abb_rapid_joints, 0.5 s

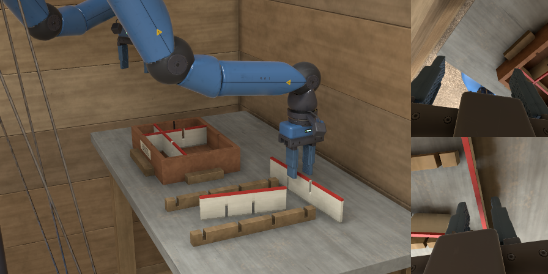R joints 30 19 64 0 -84 -95, 482 -450 69, 0 0 -100, 90 -43 0, 34. L joints -2 29 76 0 -105 2, 604 200 216, 0 0 -100, 0 -100 0, 94. Torso joints 831. Base. Camera -614 -1040 601, 74 59 -34, 62 -79 -2
T_ROB_R: MoveAbsJ [30.3,19.4,64.2,0.1,-83.8,-94.8], vmax, fine, tool0;
T_ROB_R: g_MoveTo 33.5;
T_ROB_L: MoveAbsJ [-1.8,28.9,75.8,0.0,-104.7,1.7], vmax, fine, tool0;
T_ROB_L: g_MoveTo 94.0;
Set_torso [830.6];
Set_base [0.0,0.0,0.0];

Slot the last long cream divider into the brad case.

T_ROB_R: MoveAbsJ [30.4,21.9,53.1,0.1,-75.1,-94.9], vmax, fine, tool0;
T_ROB_R: g_MoveTo 0.0;
Set_base [0.1,0.0,0.0];
